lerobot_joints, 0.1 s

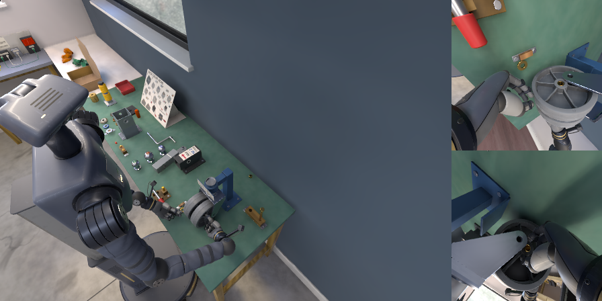R joints 2 13 -2 69 73 -85 62, 389 -114 86, -13 99 10, 12 12 -99, 13, tips 12 31 123, 15 73 125, 7 45 62, -10 43 56, -22 42 51. L joints -35 9 -30 97 19 -10 128, 268 -20 75, 61 -79 0, -21 -16 97, 3, tips 15 -38 124, 24 -56 125, 6 -56 125, -10 -40 66, -21 -39 60. Torso joints 908. Base. Camera 235 -603 1178, 32 57 -76, 86 -50 -2
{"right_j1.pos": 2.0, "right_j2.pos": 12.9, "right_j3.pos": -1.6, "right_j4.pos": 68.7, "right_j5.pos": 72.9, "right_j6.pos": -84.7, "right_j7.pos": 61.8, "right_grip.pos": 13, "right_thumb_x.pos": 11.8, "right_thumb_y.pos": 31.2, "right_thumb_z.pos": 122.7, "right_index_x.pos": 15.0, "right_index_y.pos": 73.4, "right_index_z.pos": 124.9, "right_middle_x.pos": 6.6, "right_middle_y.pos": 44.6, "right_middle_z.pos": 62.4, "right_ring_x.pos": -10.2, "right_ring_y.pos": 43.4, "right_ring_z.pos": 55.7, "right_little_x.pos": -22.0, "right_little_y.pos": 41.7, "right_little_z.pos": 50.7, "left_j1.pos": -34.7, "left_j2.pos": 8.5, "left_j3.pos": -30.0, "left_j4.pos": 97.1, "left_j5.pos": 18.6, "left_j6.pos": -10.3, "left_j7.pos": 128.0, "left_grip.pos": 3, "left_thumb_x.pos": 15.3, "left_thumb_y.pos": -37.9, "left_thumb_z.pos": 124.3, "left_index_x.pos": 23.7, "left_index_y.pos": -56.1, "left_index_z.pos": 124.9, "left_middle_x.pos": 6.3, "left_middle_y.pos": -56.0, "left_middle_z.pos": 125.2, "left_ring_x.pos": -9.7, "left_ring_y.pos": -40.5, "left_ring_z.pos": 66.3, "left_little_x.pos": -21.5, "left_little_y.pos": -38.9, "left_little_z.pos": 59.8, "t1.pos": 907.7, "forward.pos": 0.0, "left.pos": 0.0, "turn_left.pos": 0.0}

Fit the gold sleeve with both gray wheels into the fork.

{"right_j1.pos": 2.4, "right_j2.pos": 12.6, "right_j3.pos": -1.3, "right_j4.pos": 68.1, "right_j5.pos": 73.3, "right_j6.pos": -84.0, "right_j7.pos": 60.3, "right_grip.pos": 1, "right_thumb_x.pos": 16.2, "right_thumb_y.pos": 64.4, "right_thumb_z.pos": 107.2, "right_index_x.pos": 23.0, "right_index_y.pos": 23.5, "right_index_z.pos": 100.3, "right_middle_x.pos": 6.6, "right_middle_y.pos": 44.6, "right_middle_z.pos": 62.3, "right_ring_x.pos": -10.3, "right_ring_y.pos": 43.7, "right_ring_z.pos": 55.5, "right_little_x.pos": -21.6, "right_little_y.pos": 41.7, "right_little_z.pos": 50.7, "left_j1.pos": -35.6, "left_j2.pos": 1.7, "left_j3.pos": -28.5, "left_j4.pos": 94.7, "left_j5.pos": 15.5, "left_j6.pos": -9.9, "left_j7.pos": 125.8, "left_grip.pos": 3, "left_thumb_x.pos": 15.4, "left_thumb_y.pos": -38.0, "left_thumb_z.pos": 124.4, "left_index_x.pos": 23.7, "left_index_y.pos": -56.2, "left_index_z.pos": 124.9, "left_middle_x.pos": 6.4, "left_middle_y.pos": -56.2, "left_middle_z.pos": 125.2, "left_ring_x.pos": -9.8, "left_ring_y.pos": -40.1, "left_ring_z.pos": 66.1, "left_little_x.pos": -21.3, "left_little_y.pos": -38.9, "left_little_z.pos": 60.1, "t1.pos": 907.9, "forward.pos": 0.0, "left.pos": 0.0, "turn_left.pos": 0.0}
